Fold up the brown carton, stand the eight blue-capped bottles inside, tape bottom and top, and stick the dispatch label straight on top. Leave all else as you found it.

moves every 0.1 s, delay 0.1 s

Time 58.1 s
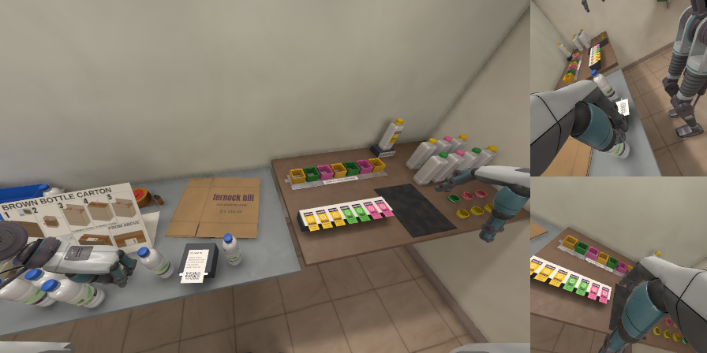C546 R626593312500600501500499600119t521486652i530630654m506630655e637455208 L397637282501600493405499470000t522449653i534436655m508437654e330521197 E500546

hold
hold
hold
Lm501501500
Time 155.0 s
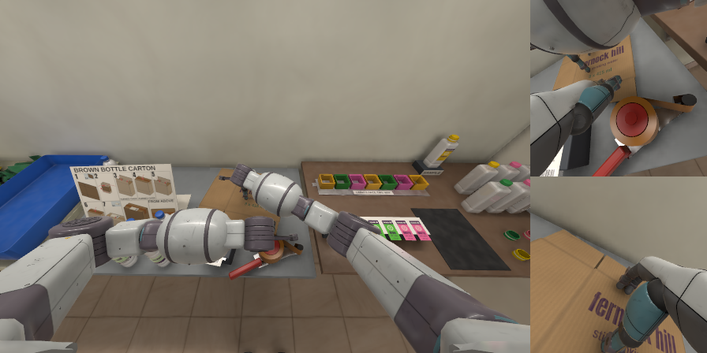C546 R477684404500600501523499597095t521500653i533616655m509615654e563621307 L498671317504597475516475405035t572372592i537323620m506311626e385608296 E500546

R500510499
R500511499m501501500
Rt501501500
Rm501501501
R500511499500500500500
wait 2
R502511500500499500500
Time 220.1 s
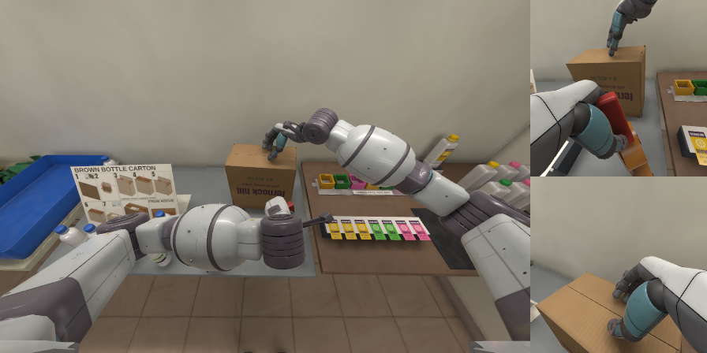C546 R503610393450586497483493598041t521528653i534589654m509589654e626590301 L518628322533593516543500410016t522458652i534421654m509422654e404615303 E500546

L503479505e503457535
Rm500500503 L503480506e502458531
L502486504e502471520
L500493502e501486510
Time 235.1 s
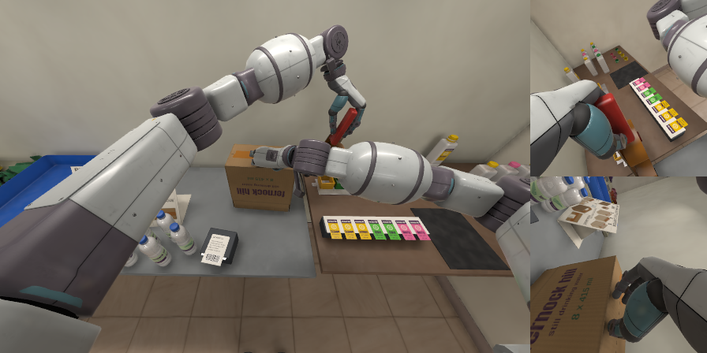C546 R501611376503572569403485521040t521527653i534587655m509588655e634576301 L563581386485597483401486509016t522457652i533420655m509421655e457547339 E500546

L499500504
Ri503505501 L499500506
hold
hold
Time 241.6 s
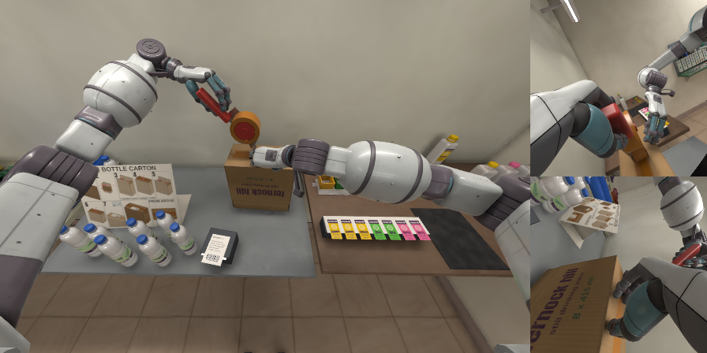C546 R501611376504573568403486521040t520528653i533588654m509588655e634576301 L456567397546586477413549508017t523457653i533420655m509419655e382570316 E500546

L466504507e492491497
Rt509489501 L466504507e493491497
L467504507500500502500e494492498
Ri502501500 L470505506499500499500e496496498
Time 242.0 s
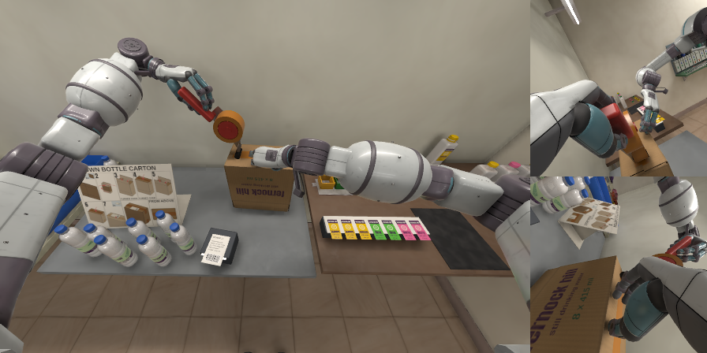C546 R501611376503573568403485521040t520528653i533587655m509588655e634576301 L441567398546586477413549508017t523457653i533420655m509420655e378567314 E500546

L477504505499501494500e498502498
L484504505499501489500e501507498
L488505505498500486500
Ri503501500 L488505505498500484500
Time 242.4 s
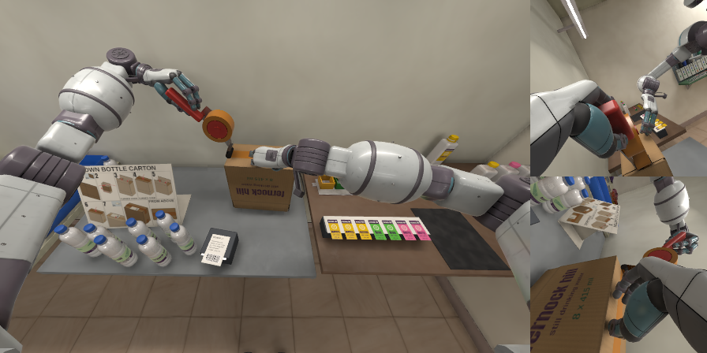C546 R501611376504573568403485521040t520528653i533588654m509588655e634576301 L432568399557578476421560507016t523457652i533420655m509421655e378568313 E500546

L485509504498500484500
L481514504497500485500
L478516505498500485500
L480516505498500486500t502476491i497520493
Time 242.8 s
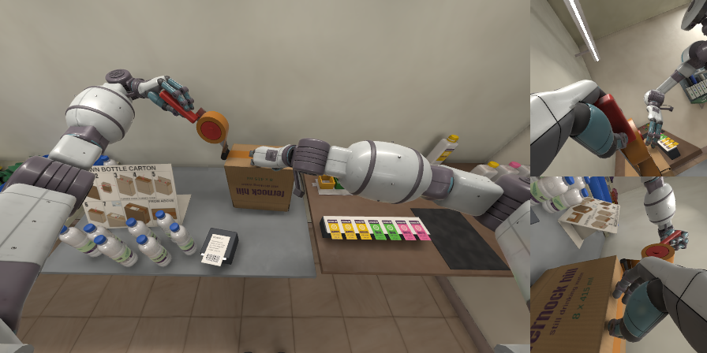C546 R501611376504573568403486521040t521528653i534588654m509588655e634576301 L425571400573563474436577505015t524455652i534419655m509420656e380574313 E500546

Rt508489502i502501501 L486512504498501490500
L492508503499501494500
Ri502501501 L497504502
hold
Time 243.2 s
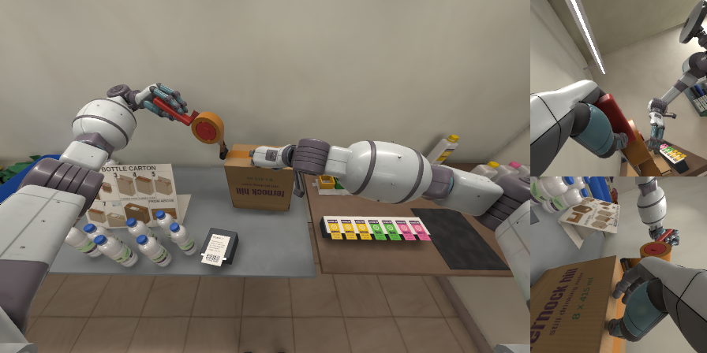C546 R501611376504573568403486521040t520528653i534588655m509588655e634576301 L419575400581553474446584505015t524455652i533419655m509420656e383577314 E500546

Rt508489501 L501502502499500499500
L501501503499500498500
hold
Lt501477491
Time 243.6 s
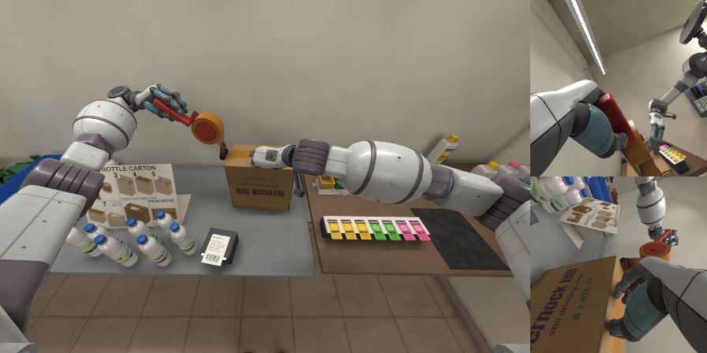C546 R501611376504573568403485521040t520528653i534588655m509588655e634576301 L419575400581552473447585505015t524455652i533419655m509420656e383577314 E500546

hold
Ri502502501
L501501502
Rt507490501
L501501502
hold
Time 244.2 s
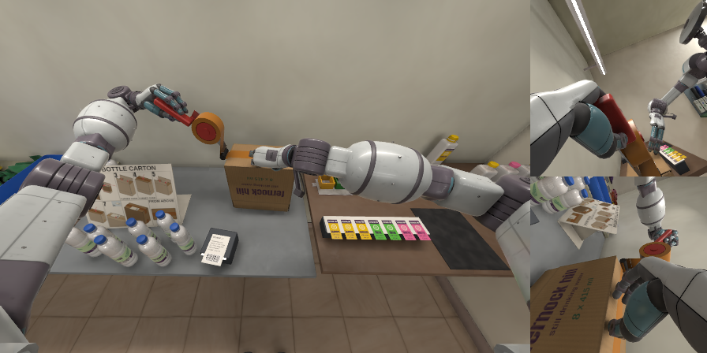C546 R501611376503573568403485520040t520528653i534587655m509588655e634576300 L420575400581552473447584505015t523455652i533419655m509420656e383577314 E500546

Ri502503500
L500501502
Rt508491502 L498503502499500497500t500477491i498520493m500514493
L494506503499500496500
L491510504499500496500
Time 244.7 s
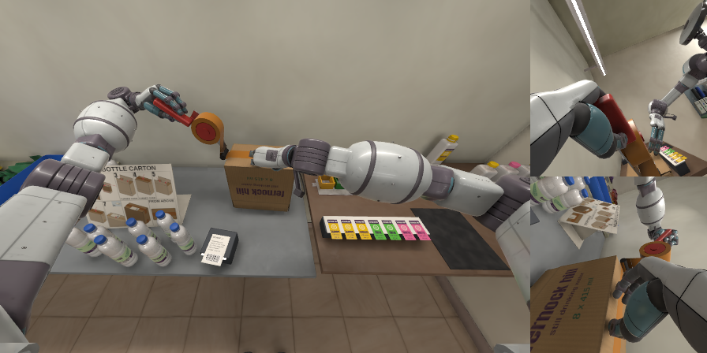C546 R501611376504573568403485521040t520528653i534589654m509588655e634576301 L419575400582551473448585504015t523456652i533419655m509420656e383577314 E500546

L489512504499500496500
L492516503499500496500e503496504
L497518502e499494502
L503516502e498498500
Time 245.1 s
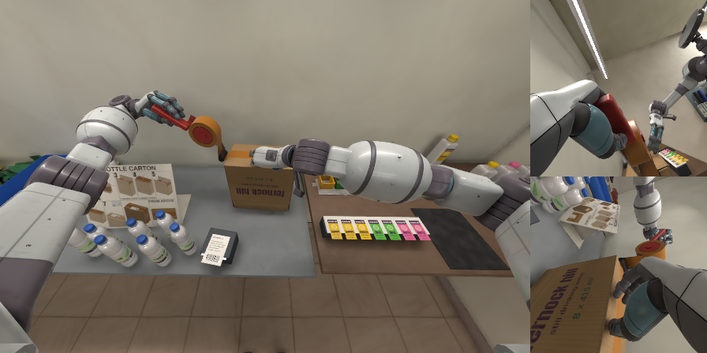C546 R501611376504573568403486521039t520529653i533589654m509588655e634576301 L415581401584547473452588504015t522456652i533420655m510420656e385576315 E500546

Ri502501501 L509511502e498505497
L514505501e498509495
Rt508489501 L516499500e497509494
L514497501e497507495
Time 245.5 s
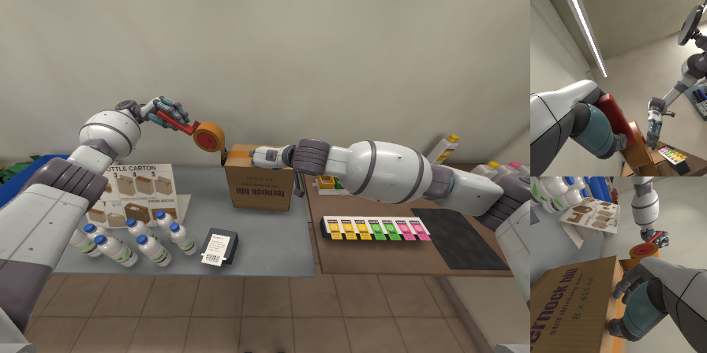C546 R501611376504573568403486521040t520528653i533588655m509588655e634576301 L419584400583548473451587504015t522457652i533421655m510421655e384577314 E500546

Rt508490501 L512499501e499508497
Le501508498
Rt508492501i503504501 L506499502t502474491i498515494
hold
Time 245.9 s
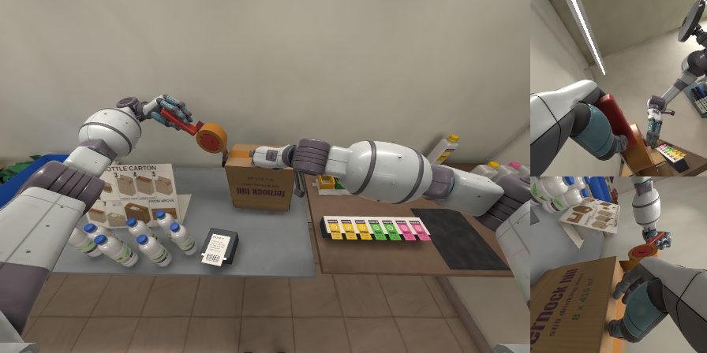C546 R501611376504573568403486521040t520527653i533587655m509588655e634576301 L422583400582550473449586504016t522459652i533423654m510423655e382578313 E500546

Ri503504501
Rt508493501i504505501
L504504502
Rt509493501 L505508502
L506514502
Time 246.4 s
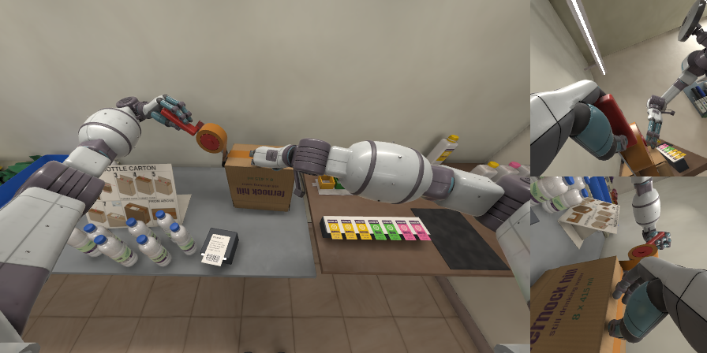C546 R501611376503573568403485521040t520527653i534587655m509588655e634576300 L422584400582551473449586504016t522459652i533423654m510423655e382578313 E500546

Ri503505501 L506518502
Rt508493502 L505519502
L503517502
Rt509494502 L497512503
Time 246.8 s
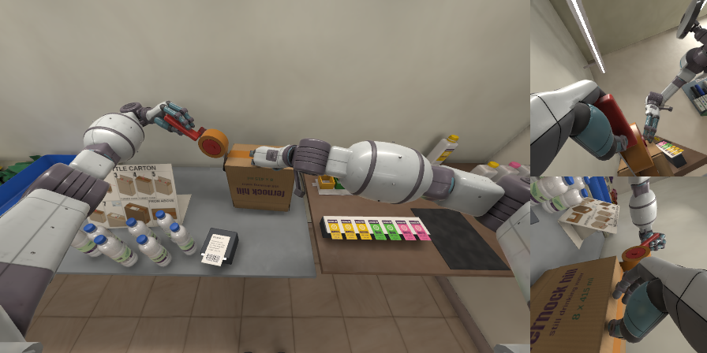C546 R502611376503573568403485521040t520527653i534587655m509588655e634576300 L423590400582551473448585504016t522459652i533423654m510423654e384581313 E500546

Ri503505501 L492508503e509494508
Rt509493501 L487504504e504482510
L483499503e498475508
Rt508492501 L486498502e496482505
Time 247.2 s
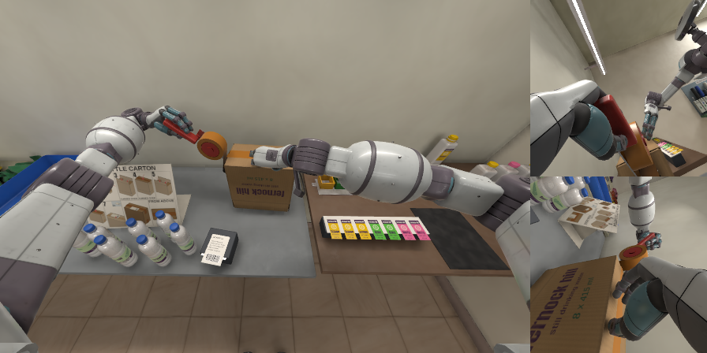C546 R501611376504573568403485521039t520529653i534589655m509588655e634576301 L419593400583548473451587504016t522459652i533423654m510422655e386577316 E500546

Rt508491501i503504500 L493499502500500499500e499493501
L499501502e501499500
Le501500500
hold
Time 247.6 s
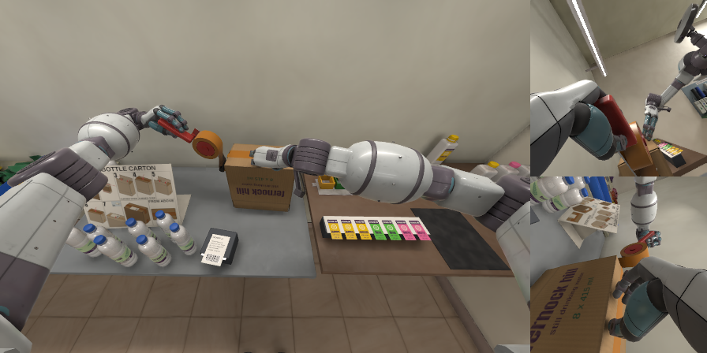C546 R502611376504573568403486521040t520529653i534589654m509588655e634576300 L415592400584548474451587504016t521459652i533423654m510422655e384572317 E500546

Ri503503501
L501499502499500500500
L501494502499500503500
L502486502500500507500e489493494
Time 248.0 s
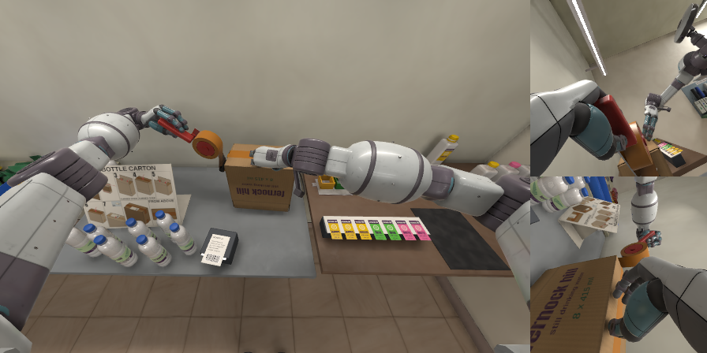C546 R501611376504573568403486521040t520528653i534589654m509588655e634576300 L415592400583549473450587504016t521459652i533423654m510422655e384572316 E500546

L503475502501501510500e486489493
L504466502501501512500e486488494
Ri503503502 L505460502501500512500e488488495
L506454503501499510500e490483497
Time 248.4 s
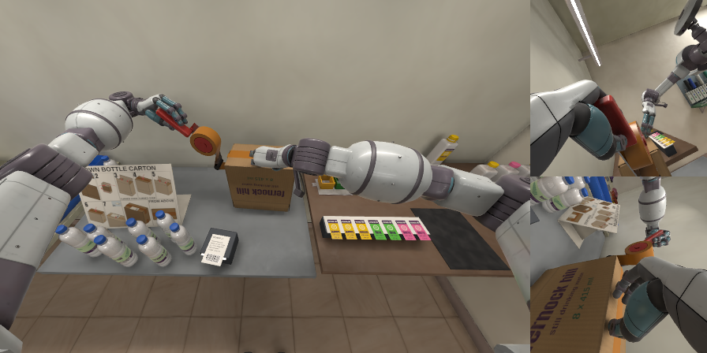C546 R501611376504573568403485521040t520528653i534588654m509588655e634576301 L416583400574561473438578506016t521458652i533423654m510422655e378568314 E500546

L505452502501499509500t504474491i499514495m498513494
L506455501500500509500
L508456502500500509500
Ri503505500 L513460502501500510500
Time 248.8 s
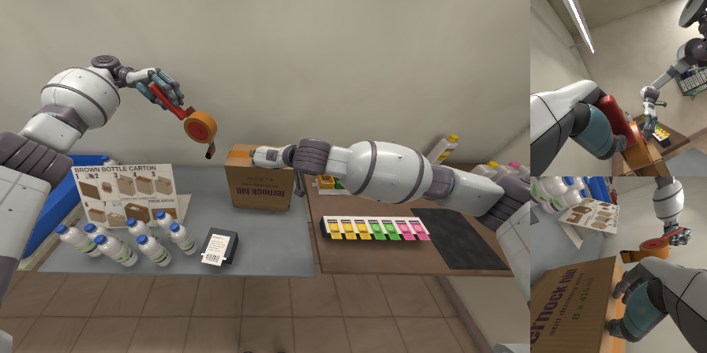C546 R501611376503573568403485520040t520528653i534587655m509588655e634576300 L418563400563573474425566507015t521458652i534423654m508422654e375558314 E500546

L522467500501500512500e497474502
L531475499501500514500
Rt509492501 L537480499502500516500
L540483499502500517500e505473505
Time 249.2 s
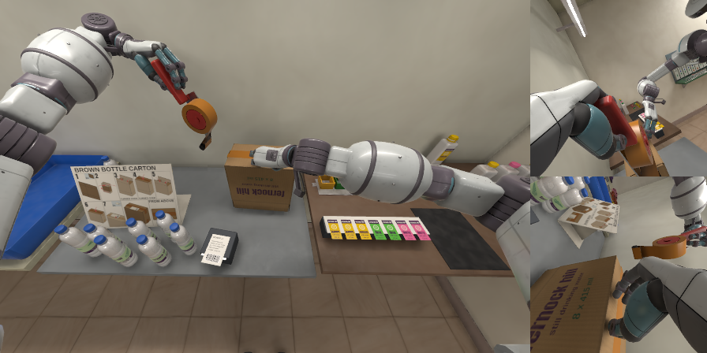C546 R501611376504573568403485521040t520528653i534588654m509588655e634576301 L427549399547585476414550508014t521457652i535423654m508424654e374547315 E500546

L540483499502499518500t505474491i497515495m500510496
L537485498502499516500
Ri502504501 L529489499501500512500
L518494501500500507500
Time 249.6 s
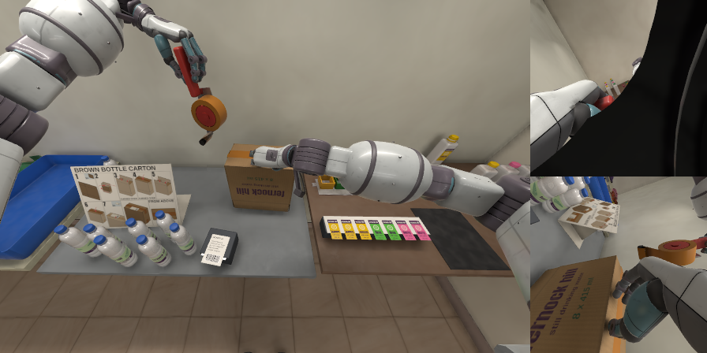C546 R501611376504573568403485521040t520528653i534589654m509588655e634576300 L442542398522595479404525509014t521457652i535422654m508423654e378536317 E500546

Rt509492502 L507497503500500503500
hold
Lt505475490i496517494m500511495
hold
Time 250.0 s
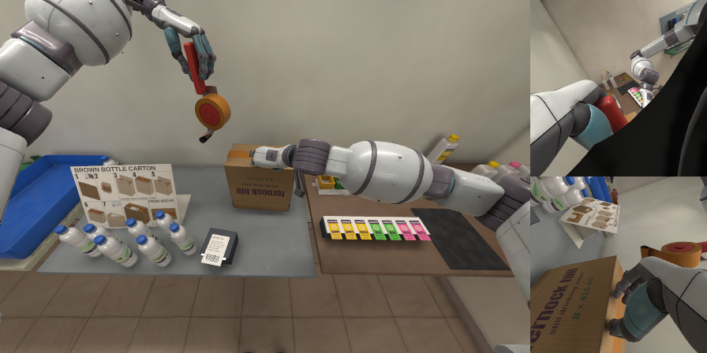C546 R501611376504573568403486521040t520529653i534589654m509588655e634576300 L447540397515597479402517509014t521457652i535422654m508423654e381533319 E500546

hold
R502512502 L507501498499498500500
R502506501 L514501493499495500500e490500493
R502497499i503503501 L523500485499492500500
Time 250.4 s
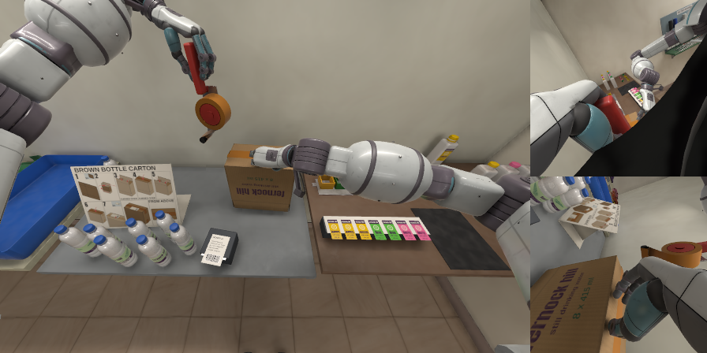C546 R501611376504573568403486521040t520529653i534589654m509588655e634575300 L448541397515597479402517508014t521457652i534422654m508423654e380534318 E500546

R503487497498501500500 L531498477498489500500
R510479497498503502500t505493501i499499500 L538499470498486500500
R519476498497505504500t496500500m500502500 L543499466498484500500e479501483
R531481500496507506500t493500499i498502499m500506500 L545500464498484500500e482497485
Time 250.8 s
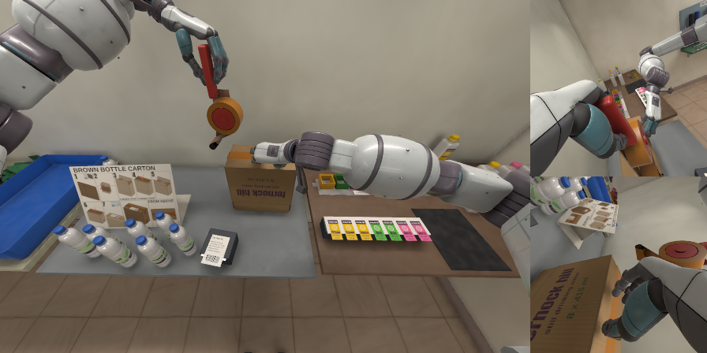C547 R503605374505575566404486523048t529521655i536591655m509588655e636572299 L460541387517597480401516493014t521457652i534422654m508423654e373535312 E500546

R540487502494510508500t494498499i499507500m500509500 L545501465497484500500e486496488
R546491505493511509500t497494499i499510500m500510500 L545502467497484500500
R547492507493512509500t499491499i500510500m500510500 L544502468498484500500
R546495507493513509500t499489500i500510500m500511500e524489469 L541508470498484499500
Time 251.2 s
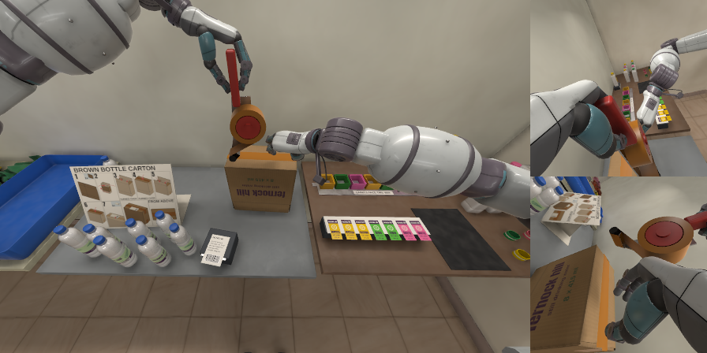C546 R519598375505580560410478537058t522519654i534597655m509597655e646567289 L479540373519596481406513469014t521457652i534422654m508423654e367533308 E500546

R542497505493513510500t500489500i500510500m500510500e521490470 L537516472498483499500
R539499505494513510500t500493500m500507500e518494472 L531527475498483500500
R535502506494513510500e515497475 L527536478498484500500
R530506507494513511500e511500480 L524545482498484500500
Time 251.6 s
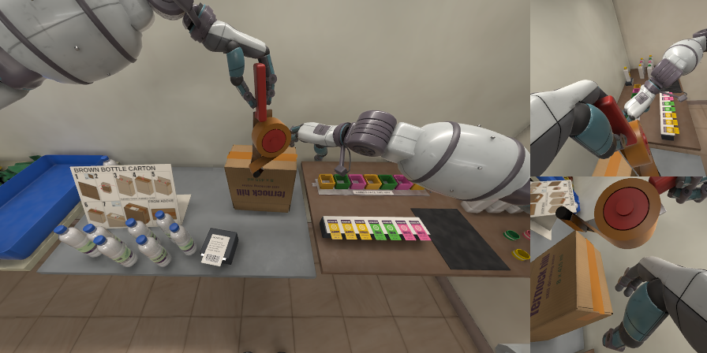C547 R538596378503586551423470555083t521506653i534610655m509610655e655563277 L496547361522596484416511447014t521457652i534422654m508423654e365530306 E500546

R525508507495513511500 L523546484498484500500
R520512506495512511500 L523549483498484500500
R518513506495512511500 L523547482498484500500
R517513505495513511500 L522547482498484500500e513511512
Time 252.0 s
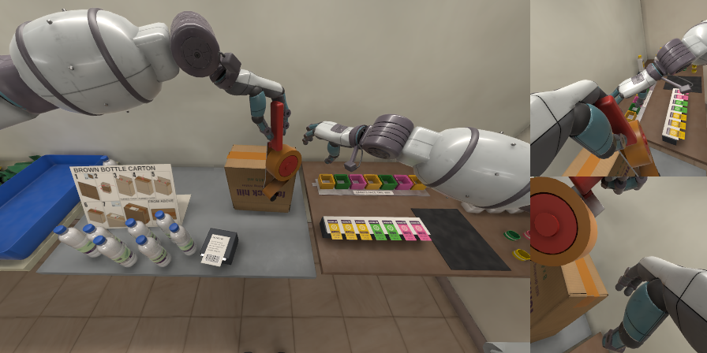C547 R549599380497590543440463571085t521506653i534610655m509611655e659564269 L506567353524596487431507428014t522457652i534422655m508423654e366532307 E500546

R516514505496513512500 L522548483499484501500
R515514505496513512500 L522548483499485501500
R513516505496512512500 L523547483498485501500
R508519505496512512500 L522547483498484501500e531529521
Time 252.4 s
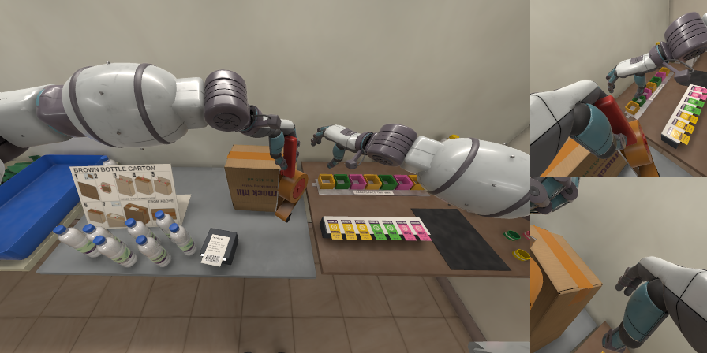C547 R556604382488592538462460584085t521506653i534610655m509611655e660567264 L516587346526596490449505414014t522457652i534422655m508423654e373539313 E500546

R503523505497512512500 L522547483499484501500e535531521
R496526504497512512500 L522547482499484501500e538534520
R491530504497512512500 L522547483498485501500e540536517
R486533504498512513500 L519546485499487501500e537536513
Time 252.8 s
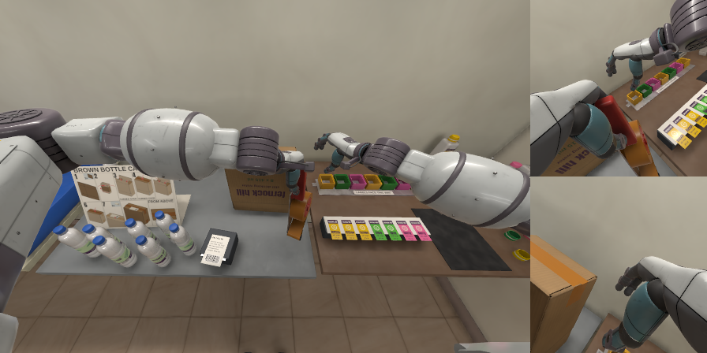C547 R557613384478591536486461591085t521506653i534610655m509611655e659574262 L525607338526596493471501404014t522457652i534422655m508423654e387552322 E500546

R483535503498512513500 L515543489499490501500e530533507
R481536502498511512500 L508540493499493500500e519529502
R480531502499510510500 L501534496500496500500e508523497
R484526501499508507500 L492530498e495519493
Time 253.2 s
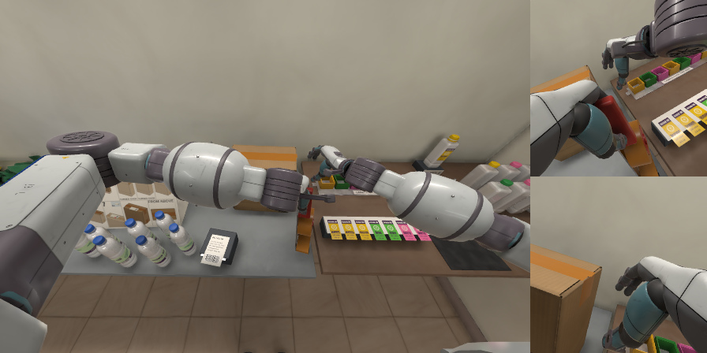C547 R549627385467587537509464593085t521506653i534610655m509611655e652589264 L532626334526596495486499401014t522457652i534422655m508423654e399566325 E500546

R489515501499505505500 L484524501e485512489
R495508500 L475520503t506475490i497518493m501510496e475506485
L468517504e468502481
L465520504e466503479
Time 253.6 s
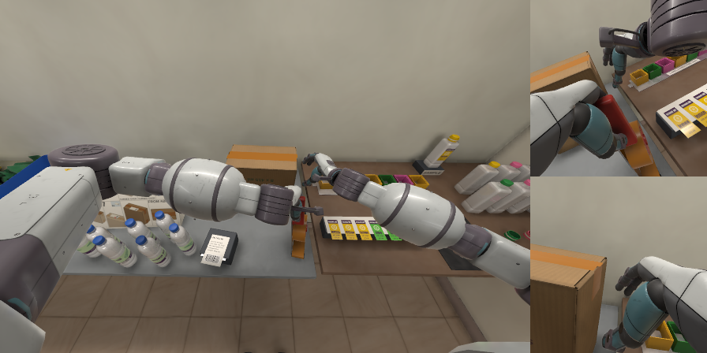C547 R545635386463584539519466592085t521506653i534610655m509611655e648597264 L526636334526596496487499401014t524457652i534422655m508424654e394572321 E500546

R499502500 L464524504t499475490i497519493m500506497e468505479
L464529504t495474490i498515495m499505497e471507479
L465534504e475510479
L467537504e480512481
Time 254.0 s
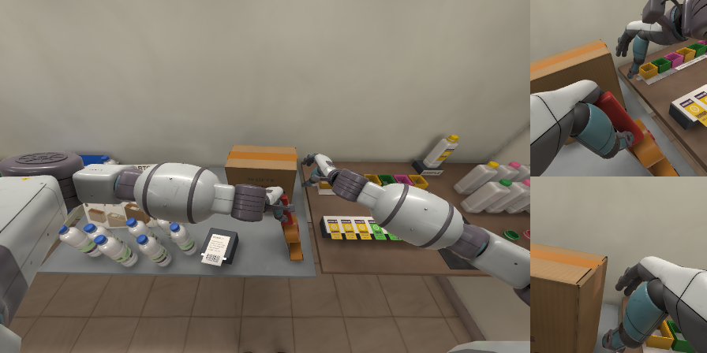C546 R545636386463585538519466592085t521506653i534610655m509611655e648598265 L512642337530595492488496401011t537459652i534423654m509433650e378571312 E500546

L470539504e486514483
L473544501m500499501e491517485
L476543502e494519486
L479533503t499474490i498517495m500502500e494514486
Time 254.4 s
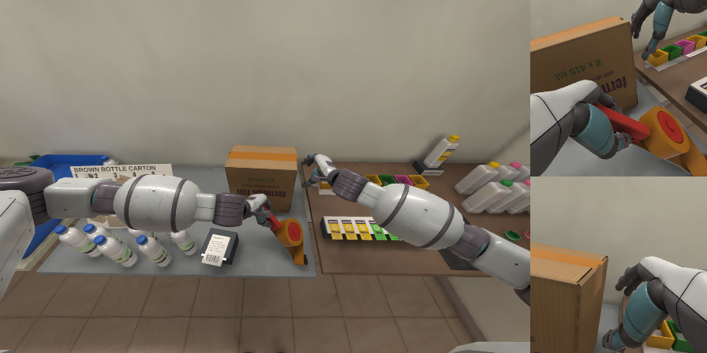C546 R545636386463585538519467592085t521506653i534610655m509611655e648598264 L499655337529595491487494401009t528458652i534422654m508434649e368573303 E500546

L481532502t502475491m500503499e494513487
L483531501t503476491m500505497e496513489
L486530501t503477491i496519494m500508496e498513491
L490526502e500512493
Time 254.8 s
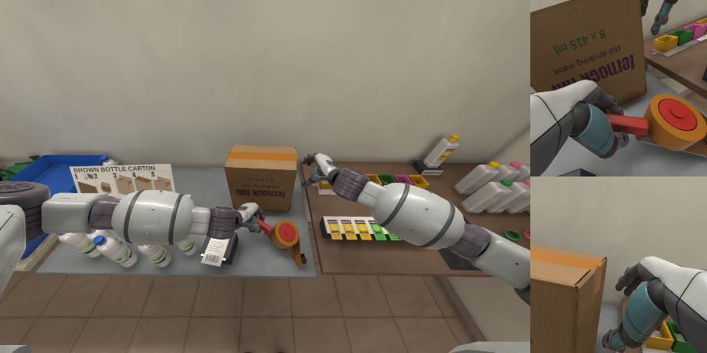C546 R545635386463585538519466592085t521506653i534610655m509611655e648598264 L490669338527596494487498401010t527455652i535420655m508430652e364578297 E500546

L493524502e502512495
L494521501t503477492m499511494e503511497
L496516500502500502500t503483494i497514496m499508496e503509498
L498510500t501494498i500503499m500502499e503507498
